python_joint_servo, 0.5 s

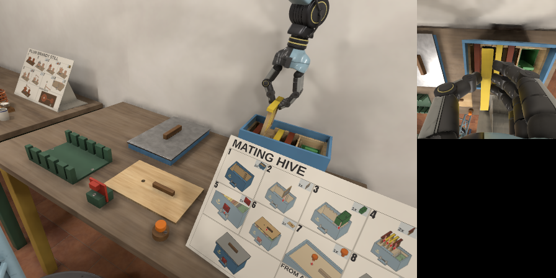R joints 51 72 -6 66 12 44 52, 555 -658 279, 2 5 -100, -39 -92 -5, 16, tips 0 -21 175, 30 18 178, 0 18 178, -30 18 178. Torso joints 894. Base. Camera -230 -459 514, 87 3 -49, 10 -99 11
arm.servo_j([0.885, 1.256, -0.104, 1.152, 0.209, 0.768, 0.899])
arm.gripper.move(0.016)
arm.move_thumb(0.000, -0.021, 0.175)
arm.move_index(0.030, 0.018, 0.178)
arm.move_middle(0.000, 0.018, 0.178)
arm.move_ring(-0.030, 0.018, 0.178)
torso.move(0.894)
base.move(0.000, 0.000, 0.000)

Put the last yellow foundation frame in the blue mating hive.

arm.servo_j([0.894, 1.405, -0.095, 1.040, 0.222, 0.733, 0.889])
arm.gripper.move(0.001)
arm.move_thumb(0.000, 0.006, 0.162)
arm.move_index(0.030, 0.003, 0.172)
arm.move_middle(0.000, 0.005, 0.172)
arm.move_ring(-0.030, 0.003, 0.172)
